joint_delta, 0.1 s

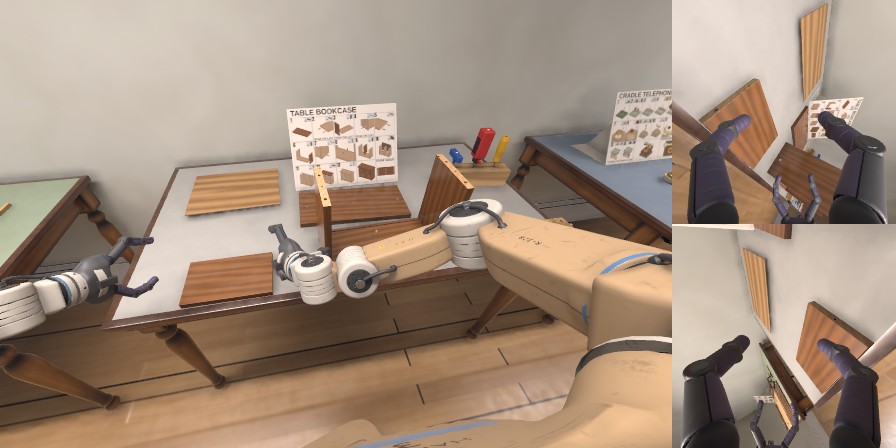R joints 61 20 -100 92 11 -62 -83, 549 -70 136, 86 17 -49, -51 13 -85, 80, tips 0 -49 146, 0 47 146. L joints 64 40 -82 71 -18 1 -102, 619 207 148, 65 -53 -54, 50 -24 83, 79, tips 0 48 146, 0 -48 147. Torso joints 547. Base. Head -24 44. Camera 95 -32 640, 65 -29 -70, -41 -91 0

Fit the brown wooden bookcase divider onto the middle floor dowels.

R500500499500501500500499t500500500i500500500 L465497517478536529516501t500500500i500500500 E500500
